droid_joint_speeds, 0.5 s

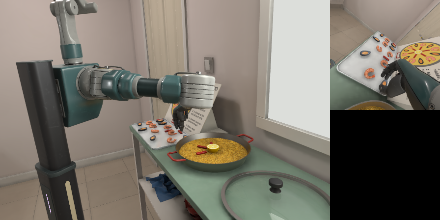R joints 76 83 -90 121 99 -45 -28, 419 -223 82, -1 1 -100, 52 86 1, 20, tips 15 29 125, 23 63 125, 6 64 126, -10 40 66, -21 39 60. Torso joints 704. Base. Camera -451 -848 475, 75 61 -27, 61 -79 -7

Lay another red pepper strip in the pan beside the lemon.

[0.00, -0.66, 0.00, -0.22, -0.44, 0.01, 0.65, 0.80, 0.000, 0.000, 0.000, 0.000, 0.000, 0.000, 0.000, 0.000, 0.000, 0.000, 0.000, 0.000, 0.000, 0.000, 0.000, 0.000, 0.000, 0.000, 0.000]
